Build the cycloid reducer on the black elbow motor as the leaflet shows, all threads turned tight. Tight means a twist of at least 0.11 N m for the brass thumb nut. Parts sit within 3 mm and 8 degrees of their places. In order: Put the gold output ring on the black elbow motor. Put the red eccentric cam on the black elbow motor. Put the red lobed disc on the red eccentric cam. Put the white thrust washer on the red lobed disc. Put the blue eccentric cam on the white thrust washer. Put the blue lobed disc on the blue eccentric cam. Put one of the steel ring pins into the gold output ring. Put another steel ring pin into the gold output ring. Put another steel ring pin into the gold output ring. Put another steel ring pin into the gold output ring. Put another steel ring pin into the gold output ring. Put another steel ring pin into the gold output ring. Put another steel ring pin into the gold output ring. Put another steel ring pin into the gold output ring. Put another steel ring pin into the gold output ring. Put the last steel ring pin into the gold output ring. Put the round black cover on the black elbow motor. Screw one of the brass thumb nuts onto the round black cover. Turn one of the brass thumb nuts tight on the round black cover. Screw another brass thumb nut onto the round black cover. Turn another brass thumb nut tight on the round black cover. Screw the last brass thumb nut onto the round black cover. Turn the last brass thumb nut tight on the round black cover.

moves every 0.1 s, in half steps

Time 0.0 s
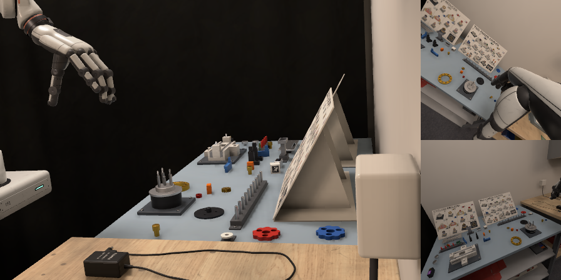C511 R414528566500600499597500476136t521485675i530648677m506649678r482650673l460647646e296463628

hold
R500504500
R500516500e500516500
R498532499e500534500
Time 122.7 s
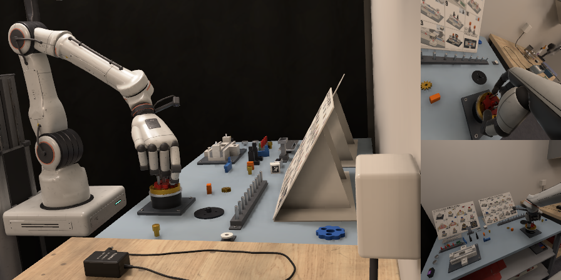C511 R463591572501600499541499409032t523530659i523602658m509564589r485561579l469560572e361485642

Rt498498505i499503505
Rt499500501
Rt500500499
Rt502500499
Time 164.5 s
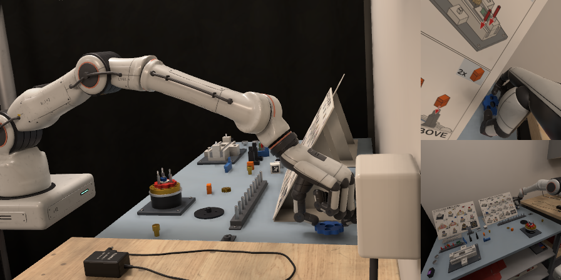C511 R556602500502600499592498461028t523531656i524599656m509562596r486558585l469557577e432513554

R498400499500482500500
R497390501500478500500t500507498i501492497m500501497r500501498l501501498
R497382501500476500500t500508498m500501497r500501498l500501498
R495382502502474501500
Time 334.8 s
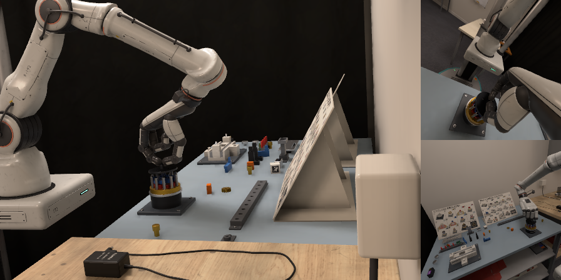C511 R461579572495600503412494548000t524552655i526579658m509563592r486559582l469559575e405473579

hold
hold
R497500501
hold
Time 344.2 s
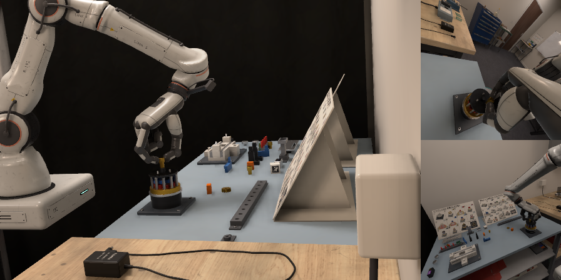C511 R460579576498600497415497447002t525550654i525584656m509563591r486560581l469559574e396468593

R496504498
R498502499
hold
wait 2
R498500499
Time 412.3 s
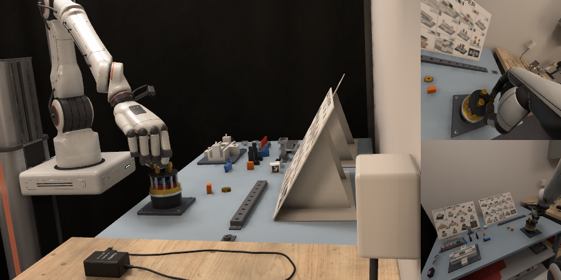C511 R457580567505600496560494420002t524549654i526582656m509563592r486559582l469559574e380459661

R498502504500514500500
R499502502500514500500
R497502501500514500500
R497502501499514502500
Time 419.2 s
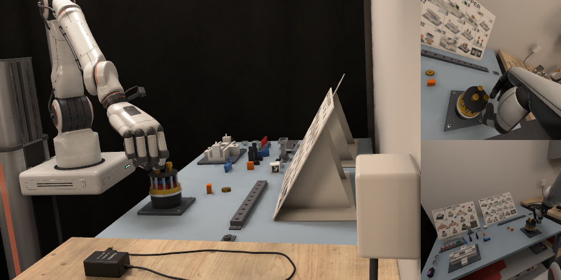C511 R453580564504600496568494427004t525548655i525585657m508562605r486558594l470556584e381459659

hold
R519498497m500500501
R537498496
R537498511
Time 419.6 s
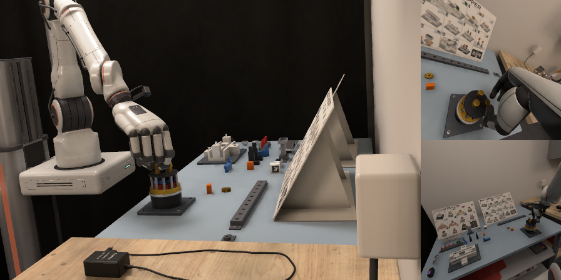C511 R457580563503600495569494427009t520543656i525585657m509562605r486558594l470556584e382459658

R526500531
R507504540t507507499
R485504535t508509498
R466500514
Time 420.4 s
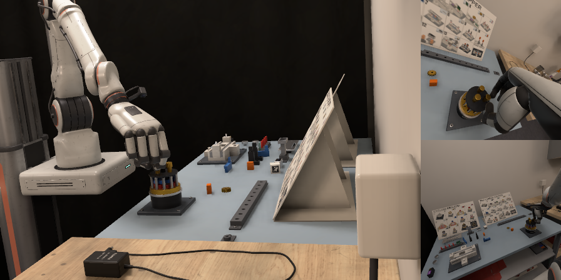C511 R454580564504600496568494427004t525549654i525586657m509562605r486558594l470556584e381459660

R534496486i500498499
R535498510i500499500
R526498531i500501501
R507502540t507507499
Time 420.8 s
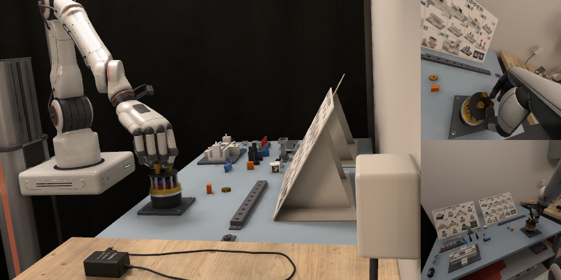C511 R459580567504600496569494427009t522543656i525585657m509562605r486558594l470556584e382459659

R483504534t508509498
R466502514
R462500492t502502499i500499499
R473502471t499499500
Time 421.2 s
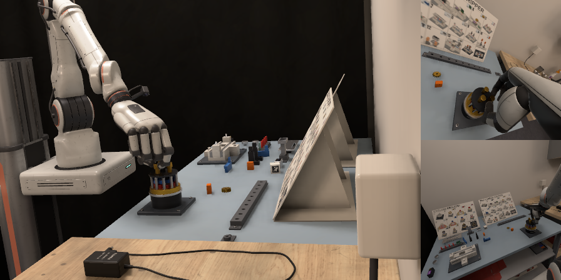C511 R454580568504600495569494427005t527550654i525592659m509562606r486558594l470556584e379459663

R490502463t498498501i500491497
R517498470i501493497
R534496486i500498499
R534498512i500501500
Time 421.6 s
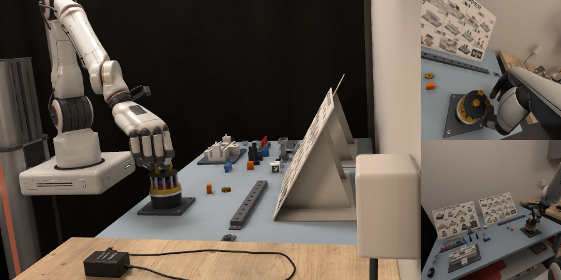C511 R457580563503600496569495427008t520543656i526584656m509562605r486558594l470556584e382460657

R526500531
R507502540t507506498
R485504535t507509497
R466502514t503505498
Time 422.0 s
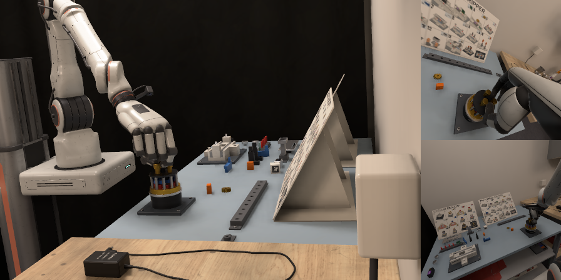C511 R457580570504600495568494427005t525549654i525588657m509562606r486558594l470556584e380459662

R462500492i500499500
R473502471t499499500i500494498
R492502464t498498501i500491497
R516500472i500493498
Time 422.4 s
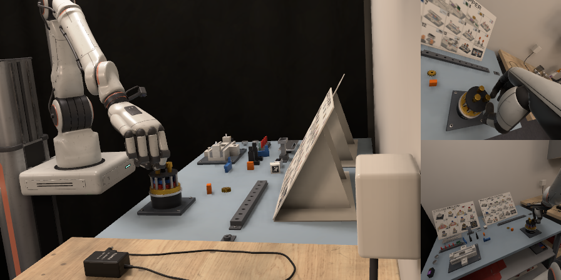C511 R454580564504600496568494427003t525549654i525586656m509562605r486558594l470556584e381459660

R534496486i500498500
R535498510i500501500
R526498531i500501500
R506502542t507506498
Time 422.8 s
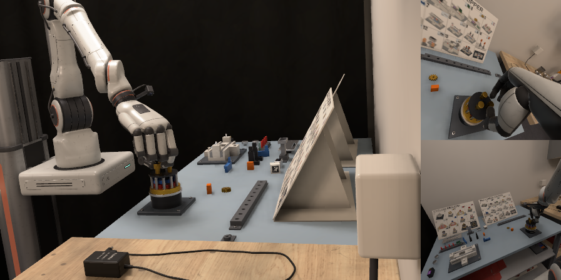C511 R459580567504600496569494427009t521543656i525586657m509562606r486558594l470556584e382459658

R485504535t509509497
R466502514t504504499
R462500492t502502500
R473502471t499499501i500495498
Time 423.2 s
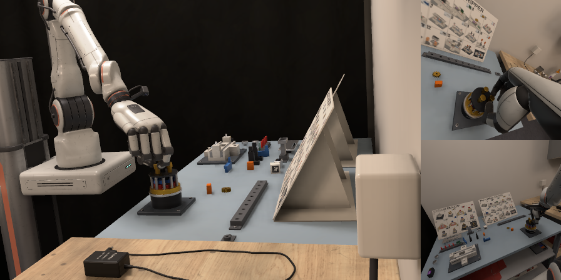C511 R454580568504600495568494427006t527549654i525592659m509562606r486558594l470556584e379459663

R490502463t498499500i501491497
R516498472t498498500i501493497
R536496487i500498499
R537498511i499500500
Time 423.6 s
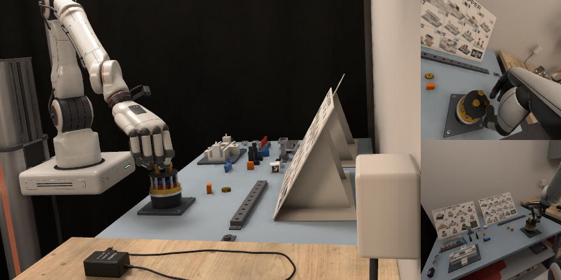C511 R458580563503600496569495427009t519542655i526584656m509562605r486558594l470556584e382459658

R526500531t503505499i499501501
R507504540t508508499i500501501
R487504536t508510498
R482502521
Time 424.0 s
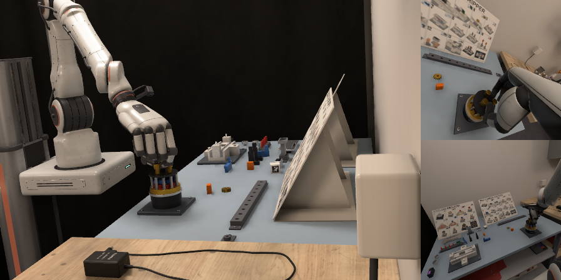C511 R458580570504600495568494427003t525550654i525587657m509562606r486558594l470556584e380459662

R493500510
hold
Rt502500499i500497498
R497502503
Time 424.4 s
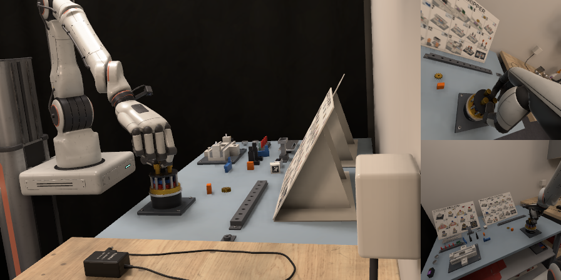C511 R457580570504600495568494427003t525550654i525588657m509562606r486558594l470556584e379459662

R482500497t502499500i500496498
R467500486
R471500472t499498500i500493497
R489502465t498498500i501490496
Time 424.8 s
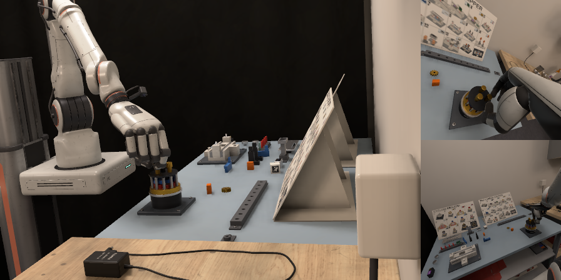C511 R453580566504600496568494427004t526549654i525586656m509562605r486558594l470556584e380459662

R516498472i501492497
R537496485t499499501i500499500
R535498510i499502501
R526500531t503505499
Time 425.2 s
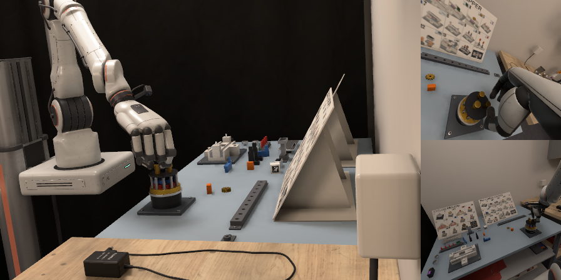C511 R458580564503600496569495427010t518541656i525584656m509562606r486558594l470556584e382459658

R506504542t508508499i500502501
R485504535t507510498
R466502514t503505499
R462500492
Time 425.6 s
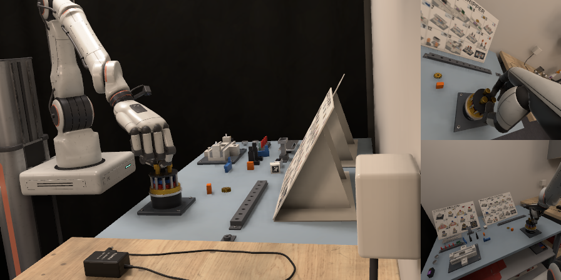C511 R456580569504600495568493427005t526550654i525592659m509562606r486558594l470556584e379459663

R473502471t500499500i500495498
R492502464t498497500i500491497
R518500473i500493497
R534498486i500498499
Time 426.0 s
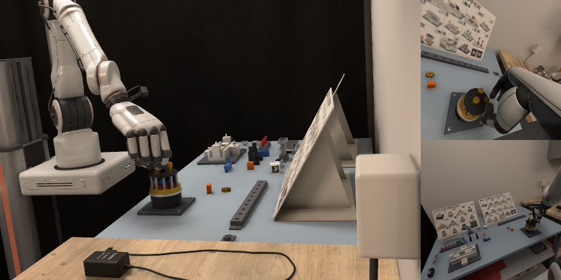C511 R456580563504600496568495427006t523546655i525585656m509562605r486558594l470556584e382459659

R535498510i500500501
R526500531i500501501
R507502540t508508499
R485502535t508510498
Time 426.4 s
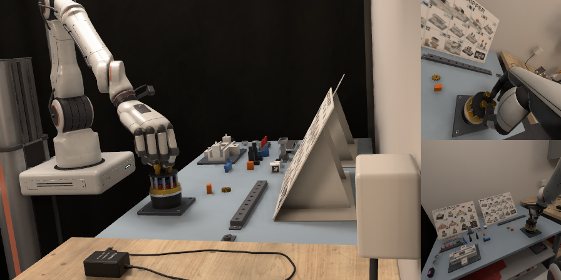C511 R459580569504600495568494427005t524547655i525586657m509562606r486558594l470556584e381459660

R466502514t503505499
R462500492
R471502470t500499500i500495498
R490502463t498498500i500491496
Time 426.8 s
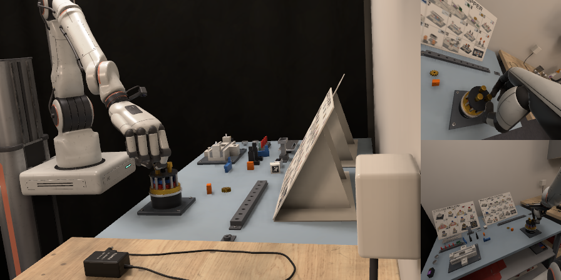C511 R453580566504600496568494427003t526550654i525587657m509562606r486558594l470556584e380459662

R516500472t498497501i500493497
R536496487i500498499
R535498510i500500501
R526498531
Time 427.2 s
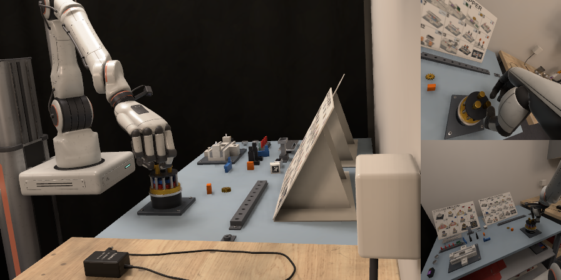C511 R458580564503600496569494428009t516542656i525585657m509562605r486558594l470556584e382460658

R506502542t508506498
R486504538t510509498
R467502512t504505498
R462500492
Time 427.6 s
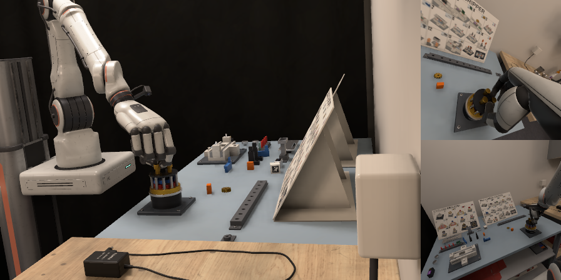C511 R456580569504600495568493427005t526550654i525591659m509562606r486558594l470556584e379459663

R471502472t499499500i500495498
R490502463t498498501i500492496
R517498470i501493496
R537496485i500498499
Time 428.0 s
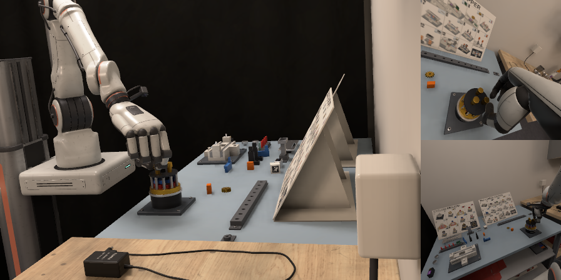C511 R456580563504600496568495427006t523546655i525585656m509562605r486558594l470556584e382459658

R534498512i500500501
R525500533
R508504543t508507498
R485502535t509509497
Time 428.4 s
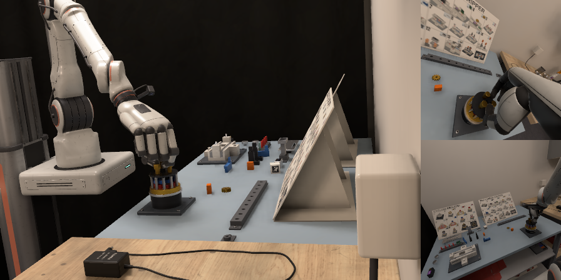C511 R459580569504600495568494427005t524548655i525586657m509562606r486558594l470556584e381459660

R467502512
R462500492i500499499
R471502472t499499500
R489502465500498500500t498498501i501491497
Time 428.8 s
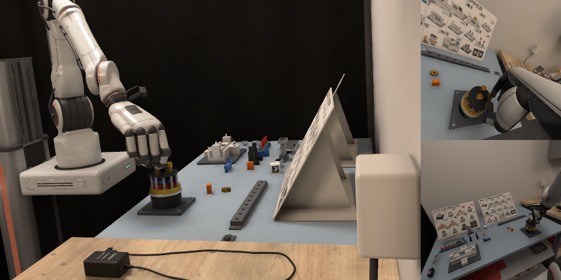C511 R453580566504600495569494428003t526550654i525588657m509562606r486558594l470556584e380459662

R509502484500486500500i501493497
R520500509500472500500i500498499
R519500517500462500500t499499500i499501500
R511498509498456499500
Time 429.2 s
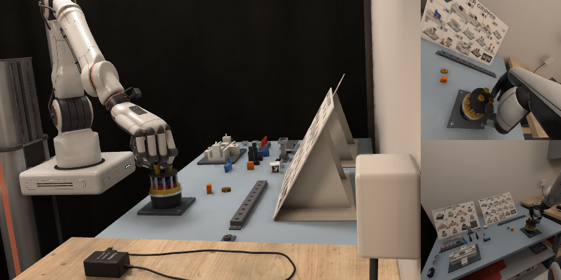C511 R457581567504600496583495445004t524548655i525585656m509562606r486558594l470556584e382460657

R504498502499458497500
R501496498501476498500
hold
hold
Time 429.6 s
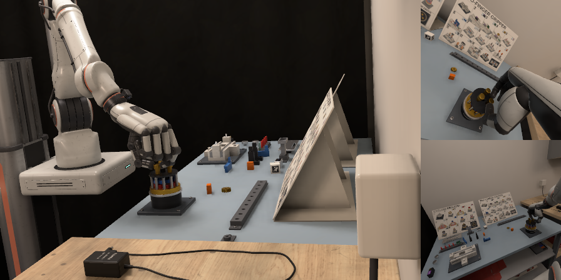C511 R457581567505600497591494458005t524547655i525585656m509562606r486558594l470556584e384460653

hold
Ri501500500
R499500502
hold
R499500502
Ri499500500
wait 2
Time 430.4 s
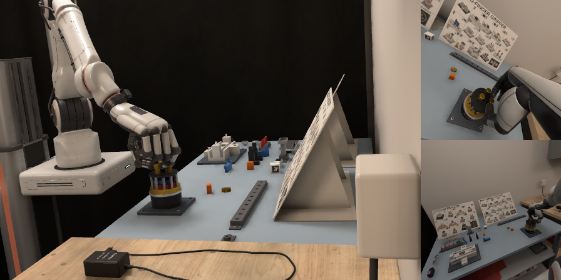C511 R457581567505600497591494458005t524548654i525586656m509562606r486558594l470556584e384460653

Rt500504500i500496500
Rt500505500i500495500
Rt500499500
Rt501503498i501497498m500500499
Rt502509495i502491495m500500496r500500496l500500497
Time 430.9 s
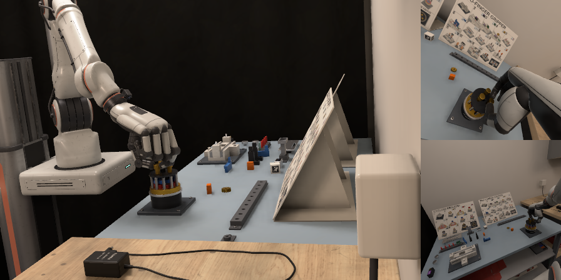C511 R457581567505600497591494458002t524549654i526583657m509562605r486558594l470556584e384460653

Rt502516493i503486492m500500495
Rt502516493m500500495r500500496l501500496
Rt502516493i503486492m500500495r500500496l501501496
Rm500500496r500500496
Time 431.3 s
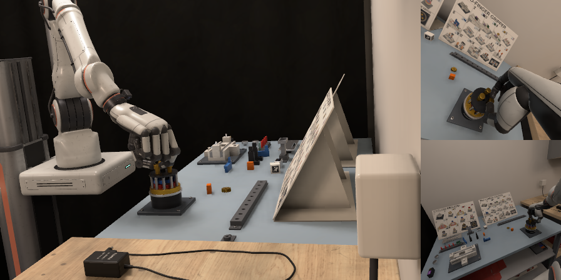C511 R457581567505600497591494458000t525551654i527582656m509562598r486557588l470556579e384460653

Rm500500496r500501496l501501497
Ri501485492m500500496r500501496l500501497
R499498502500506500500m500500496r499501496l500501497
R499498502500522500500m500500496r499501496l500501497
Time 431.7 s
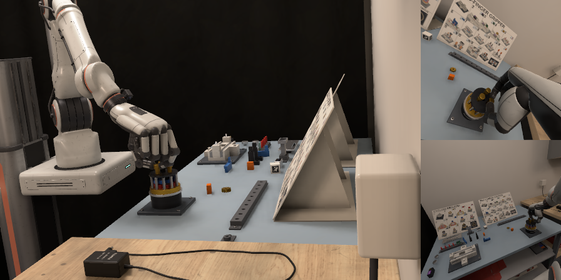C511 R457581567505600497589494454000t524551654i526582656m509562593r486558583l470558575e384460654

R499498502500536500500m500501496r499501496l500501497
R497498501500540500500
R497498501499530502500
R497498501499520502500m500501499r500502499l500501499
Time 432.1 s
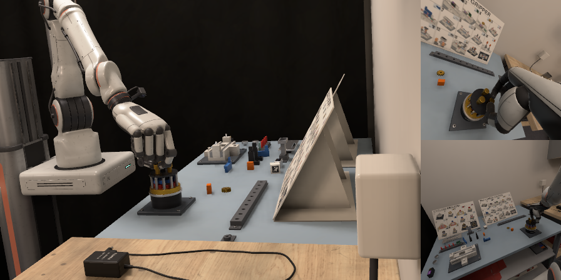C511 R457581567504600496575495434000t523551654i526582656m509563590r486559580l469559573e382459659

R497498501500514500500
R497498501500514500500
R497500501500516500500
R496500500500516500500
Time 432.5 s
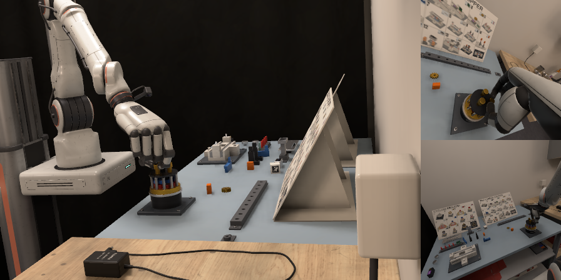C511 R457581567504600495567494426001t522551654i526582656m509564589r486560580l469560572e381459660

R496498500500514500500
R496500500500514500500
R497498501500516500500
R497500501500516500500
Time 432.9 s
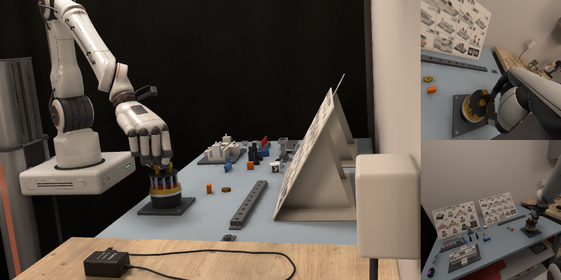C511 R457581567504600495559494419001t522551654i526582656m509564589r486560580l469560572e380459661

R496500500500516500500
R496498500502516501500
R496498500502518501500
R496500500500518500500t506515493
